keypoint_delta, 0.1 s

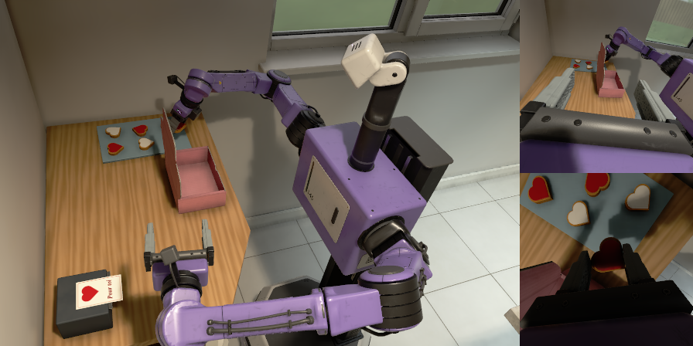R -187 861 1124, -38 91 19, 44 0 90, 50. L -91 657 516, -18 7 98, 98 0 18, 94. Base. Camera 971, 7 68 73, 99 -11 0

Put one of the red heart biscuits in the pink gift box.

R524480445503501534524500510 L500500500 B500500500
